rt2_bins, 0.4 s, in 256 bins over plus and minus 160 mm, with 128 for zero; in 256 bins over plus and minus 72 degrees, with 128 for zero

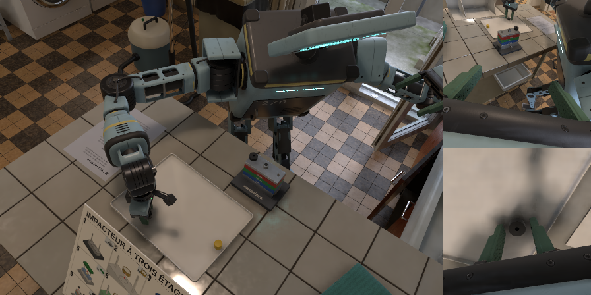R 455 -522 24, 0 0 -100, 97 -26 0, 41. L 316 283 286, 5 -89 -45, -100 -4 -3, 110. Base. Camera 949 -439 950, -60 15 -78, 16 98 6

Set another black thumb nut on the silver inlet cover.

0 128 128 127 127 128 128 212 128 128 128 128 128 128 0 128 128 128
